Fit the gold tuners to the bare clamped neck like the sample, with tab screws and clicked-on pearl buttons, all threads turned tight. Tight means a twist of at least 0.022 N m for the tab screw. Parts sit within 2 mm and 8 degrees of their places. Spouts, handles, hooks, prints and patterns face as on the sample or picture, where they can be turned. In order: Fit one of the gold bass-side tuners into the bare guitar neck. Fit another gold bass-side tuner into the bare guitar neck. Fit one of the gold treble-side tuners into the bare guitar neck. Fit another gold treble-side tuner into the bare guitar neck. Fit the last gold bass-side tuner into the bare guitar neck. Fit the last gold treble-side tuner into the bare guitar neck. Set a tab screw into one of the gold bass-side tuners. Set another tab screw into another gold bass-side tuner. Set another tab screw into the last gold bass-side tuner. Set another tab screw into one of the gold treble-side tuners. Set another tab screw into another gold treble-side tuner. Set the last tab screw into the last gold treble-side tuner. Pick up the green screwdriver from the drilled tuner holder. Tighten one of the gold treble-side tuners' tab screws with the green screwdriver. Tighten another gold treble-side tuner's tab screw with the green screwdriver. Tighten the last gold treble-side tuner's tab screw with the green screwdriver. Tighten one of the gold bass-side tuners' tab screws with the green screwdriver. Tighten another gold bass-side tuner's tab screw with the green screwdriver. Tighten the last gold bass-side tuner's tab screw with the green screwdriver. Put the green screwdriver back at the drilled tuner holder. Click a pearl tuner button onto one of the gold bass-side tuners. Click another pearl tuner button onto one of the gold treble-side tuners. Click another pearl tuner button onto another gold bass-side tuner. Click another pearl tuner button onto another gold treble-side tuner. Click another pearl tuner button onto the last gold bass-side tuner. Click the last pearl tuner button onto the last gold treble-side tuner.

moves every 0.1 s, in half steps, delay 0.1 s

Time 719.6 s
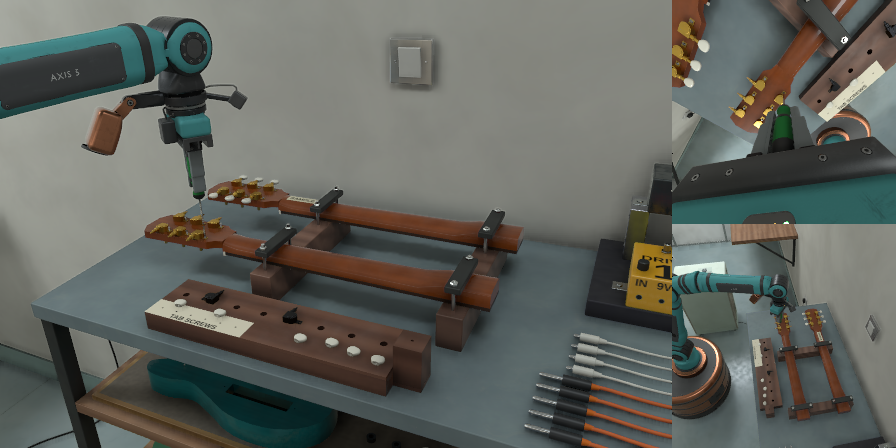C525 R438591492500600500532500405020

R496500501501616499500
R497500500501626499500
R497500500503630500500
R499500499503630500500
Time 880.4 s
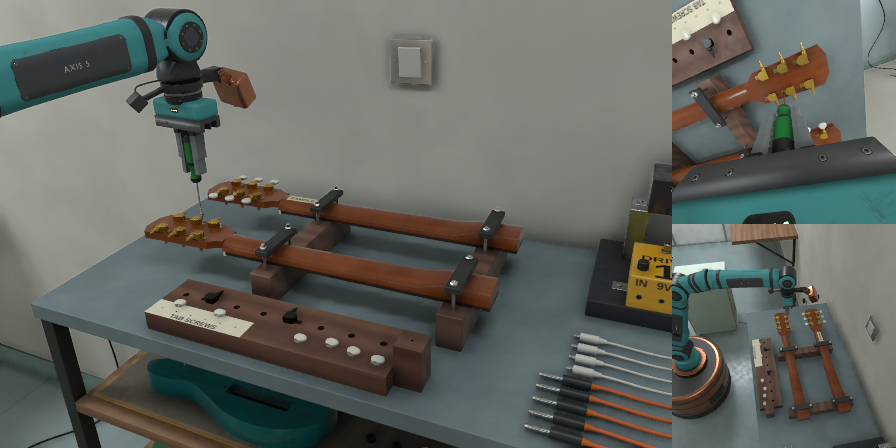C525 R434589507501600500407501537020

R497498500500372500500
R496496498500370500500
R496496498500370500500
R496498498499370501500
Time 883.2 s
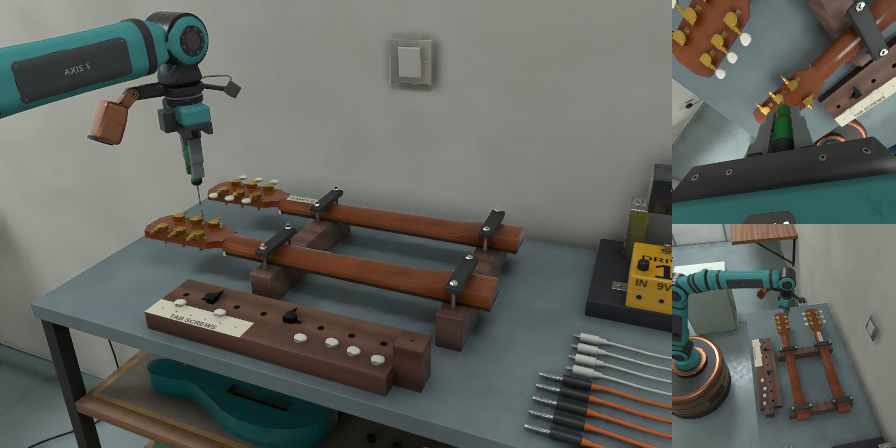C525 R434591507500600500550500413020

R497502500500598500500
R497502500501618501500
R497502500501628501500
R499502501501630501500
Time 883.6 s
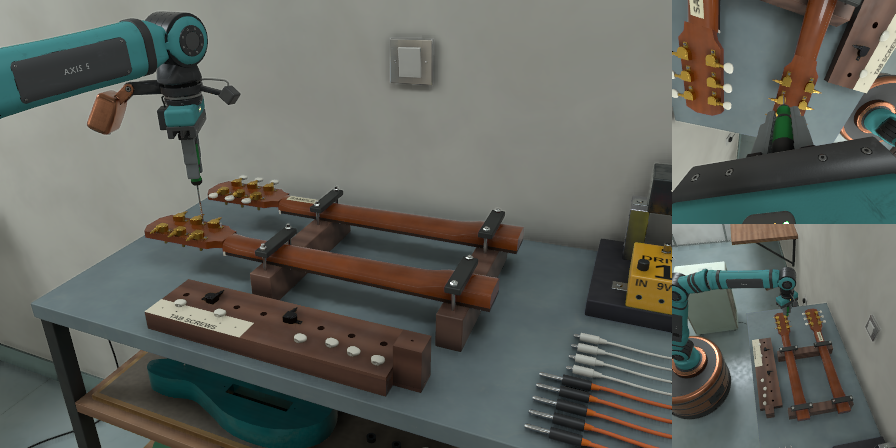C525 R434591507500600500483500401020

R499502501500630500500
R497502500500630500500
R499502499501630499500
R499502499501630499500
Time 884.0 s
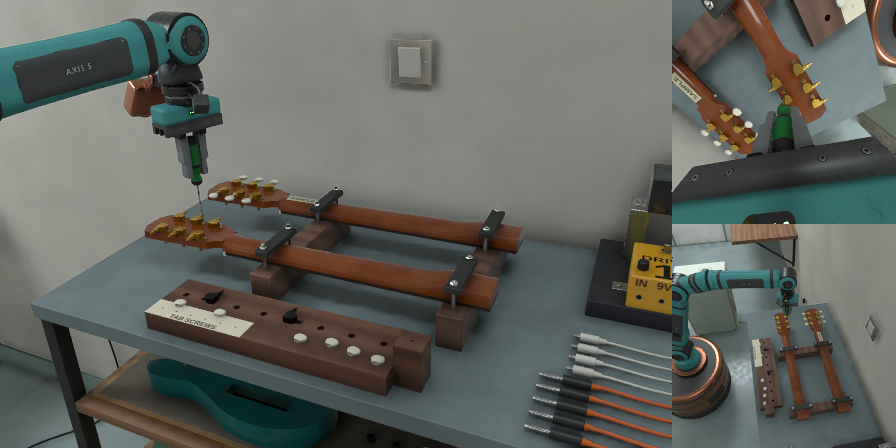C525 R434591507500600500416500446020

R499502499501630499500
R499502499500630500500
R499502499499630499500
R499502499499630499500
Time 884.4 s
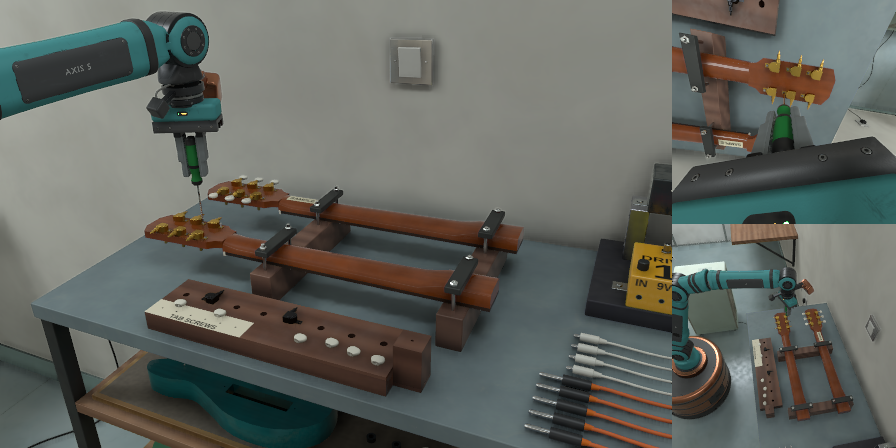C525 R435591507500600500403500526020

R497502497499630499500
R497502497499630499500
R497502497499632499500
R499502499497632500500
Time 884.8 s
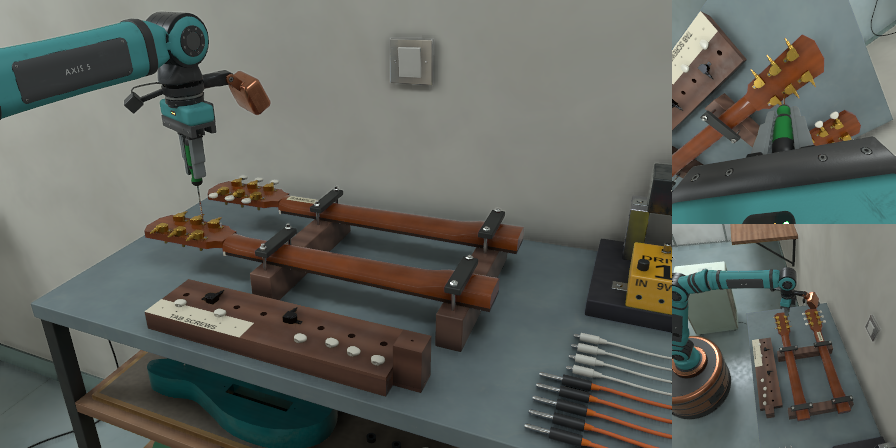C525 R435591507500600500454500589020

R497502497499630501500
R497502497499630501500
R496502498499630499500
R496502498497630500500
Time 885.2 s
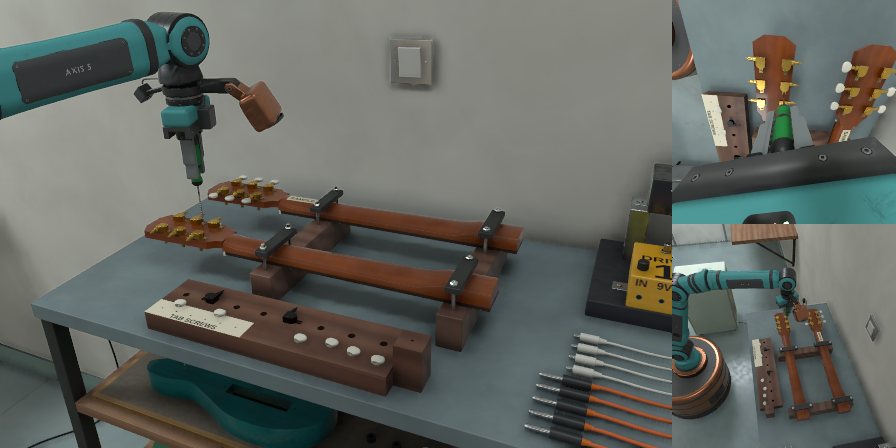C525 R435591507500600500535499594020

R497502500499630501500
R497502500500630503500
R497502500499630501500
R496502498499628501500
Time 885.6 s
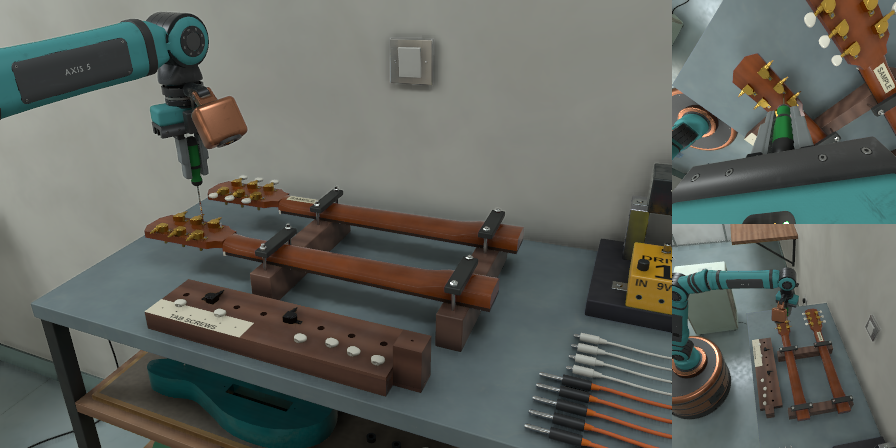C525 R435591507500600500593500538020

R496502498499616501500
R496500498500598503500
R497494500500562503500
R497488500500524503500
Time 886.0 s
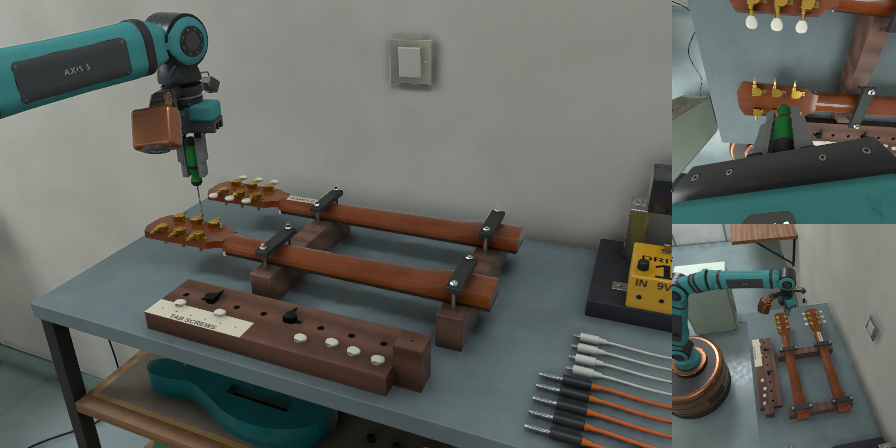C525 R435591507500600500597500476020

R497488500501476501500
R497490497500436500500
R497496497500404500500
R499496499501386499500
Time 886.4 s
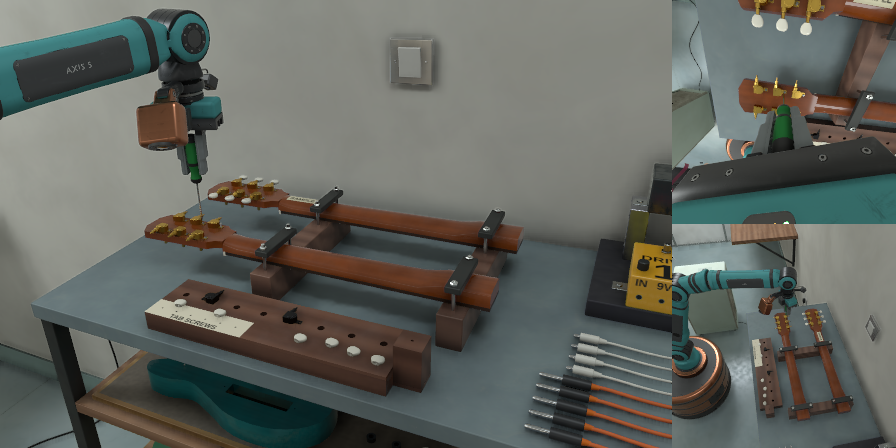C525 R434590507499600500600501507020

R497498500501376499500
R497496500501372499500
R497496500500370497500
R499498499501370499500
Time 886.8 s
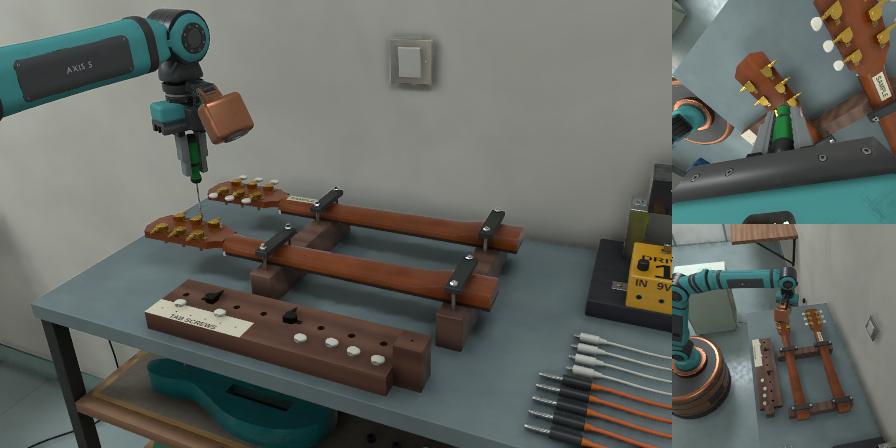C525 R435590507499600499563501577020

R499498499501370499500
R496496498500372500500
R497496500500372500500
R497496500501372499500
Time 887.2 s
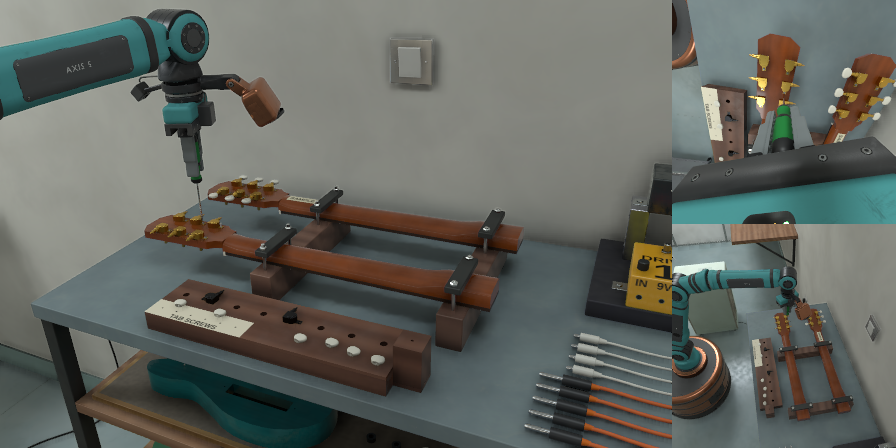C525 R434590507500600499486501599020

R497498500501370499500
R496496498501370499500
R496498498500370500500
R497498500501372501500
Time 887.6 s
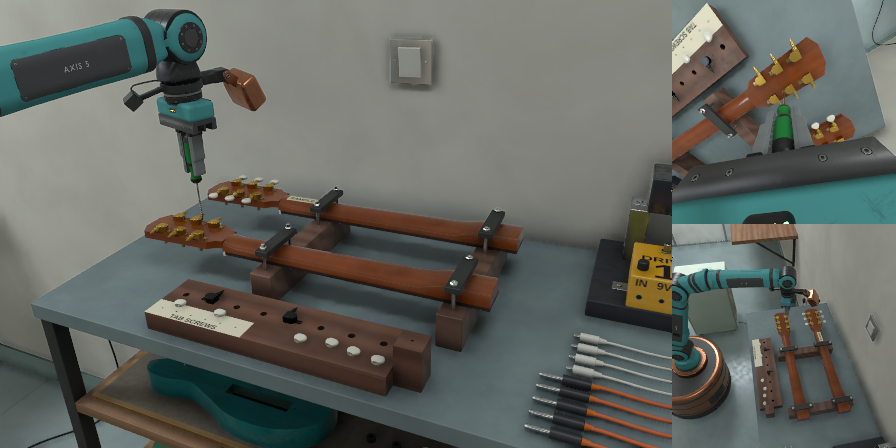C525 R434590507501600500417501556020

R497498500500372503500
R497496500500372500500
R497496500500370500500
R496496498500370500500
